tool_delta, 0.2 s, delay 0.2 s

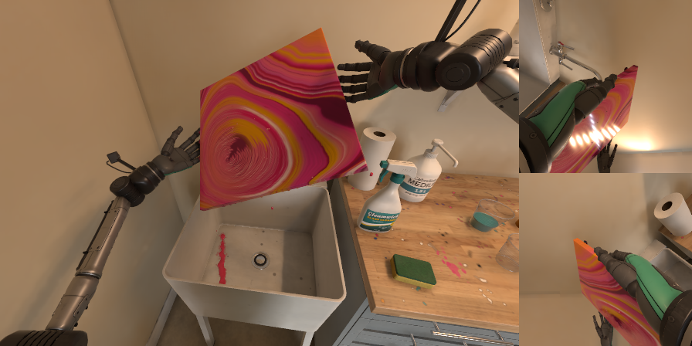R 154 100 490, -87 4 49, 45 45 77, 15, tips 69 88 87, 30 114 118, 6 122 125, -19 114 119, -43 97 103. L -187 274 539, 62 -72 29, -25 -54 -80, 16, tips 69 -87 87, 30 -115 118, 5 -122 125, -19 -115 119, -43 -98 103. Base. Head 0 38. Camera 665, 0 62 79, 100 0 0

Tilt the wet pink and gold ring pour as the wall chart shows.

R499507498501501507499t500500500i500499500m501499501r500500500l501500501 L503507505506498498499t500500500i500501499m500500500l500502501 B500500500
